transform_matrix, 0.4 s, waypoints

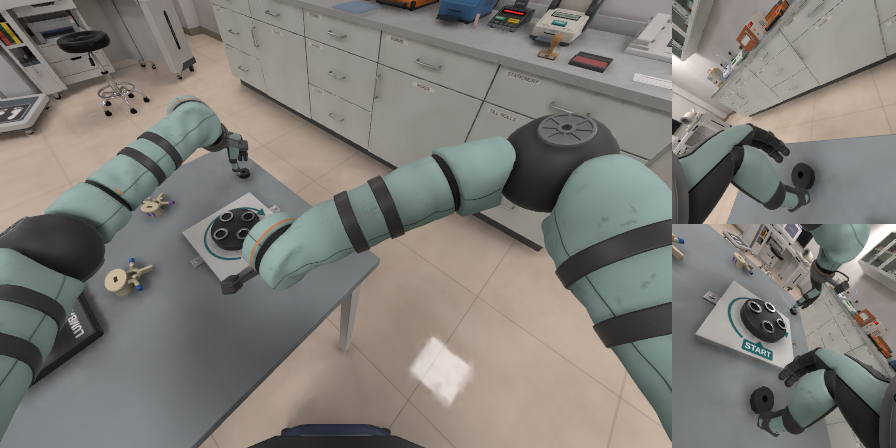R 476 100 42, 0 0 -100, 97 26 0, 46, tips 13 10 105, 17 68 105, 4 68 105. L 762 250 43, 0 0 -100, -100 0 0, 46, tips 13 -10 105, 18 -68 105, 3 -69 105. Base. Head 0 36. Camera 222 1 477, 62 0 -79, 0 -100 0
right matrix: -0.261 0.965 0.001 0.476 0.965 0.261 -0.002 0.100 -0.002 0.000 -1.000 0.042; gripper: 0.046; thumb: 0.013 0.010 0.105; index: 0.017 0.068 0.105; middle: 0.004 0.068 0.105
left matrix: 0.005 -1.000 -0.001 0.762 -1.000 -0.005 0.000 0.250 0.000 0.001 -1.000 0.043; gripper: 0.046; thumb: 0.013 -0.010 0.105; index: 0.018 -0.068 0.105; middle: 0.003 -0.069 0.105
base: 0.000 0.000 0.000
head: 0.000 0.628

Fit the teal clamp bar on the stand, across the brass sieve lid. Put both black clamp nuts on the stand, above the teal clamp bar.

right matrix: -0.261 0.965 0.000 0.474 0.965 0.261 -0.001 0.102 -0.001 0.000 -1.000 0.014; middle: 0.004 0.069 0.105
left matrix: 0.005 -1.000 0.006 0.766 -1.000 -0.005 0.001 0.251 -0.001 -0.006 -1.000 0.013
